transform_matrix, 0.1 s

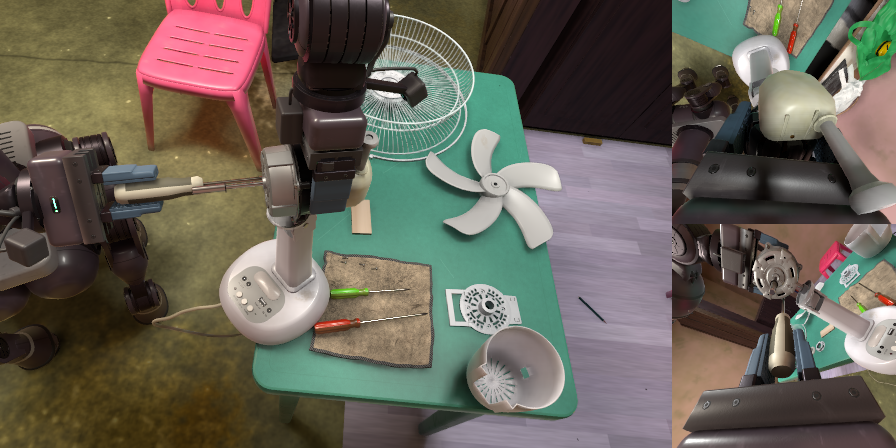R 458 338 1024, 21 98 -4, 62 -17 -77, 25. L 532 515 1054, 20 -12 -97, 96 -20 22, 74. Camera 788 368 1447, -42 30 -86, 43 90 10
right matrix: 0.755 0.622 0.209 0.458 -0.132 -0.168 0.977 0.338 0.642 -0.765 -0.045 1.024; gripper: 0.025
left matrix: 0.219 0.956 0.197 0.532 0.973 -0.198 -0.118 0.515 -0.074 0.217 -0.973 1.054; gripper: 0.074

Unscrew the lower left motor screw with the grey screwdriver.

right matrix: 0.752 0.626 0.208 0.458 -0.132 -0.167 0.977 0.341 0.646 -0.762 -0.043 1.024; gripper: 0.000
left matrix: 0.217 0.958 0.190 0.532 0.972 -0.193 -0.135 0.513 -0.092 0.214 -0.972 1.055; gripper: 0.065
